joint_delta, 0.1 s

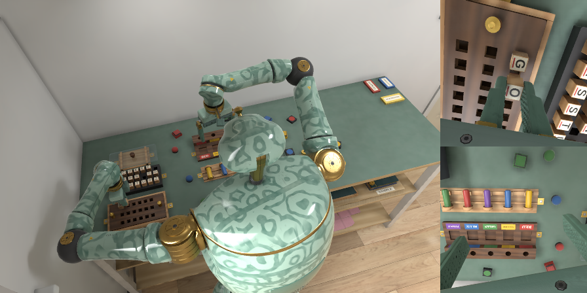R joints 132 19 -96 102 -93 107 -133, 410 -37 320, 0 0 -100, 0 100 0, 110. L joints 83 66 -84 101 112 -99 -39, 478 379 70, 0 1 -100, 97 -25 0, 18. Torso joints 281. Base. Camera -276 251 1140, 58 -25 -77, -46 -88 -6

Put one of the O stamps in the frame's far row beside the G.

L486494499493484517497494 B500500500
